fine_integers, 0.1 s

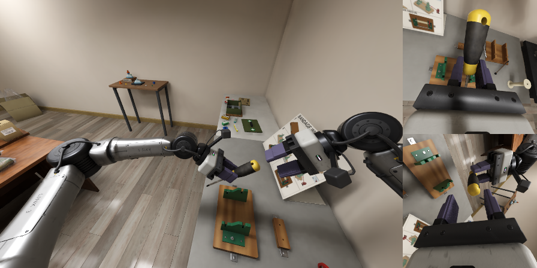R 546 -21 372, -20 68 -70, -13 69 71, 54. L 520 86 290, 18 -86 -49, -95 -28 13, 27. Base. Head 29 37. Camera 236 41 651, 70 38 -60, 48 -88 0
54571,-2108,37172,2945,-27674,-11400,5390,51993,8628,29029,18365,-12732,9555,2702,0,0,0,4996,6445

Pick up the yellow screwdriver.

54553,-2083,37148,2942,-27670,-11407,5390,52062,7093,29227,17757,-13483,10188,7,0,-4,0,4996,6445
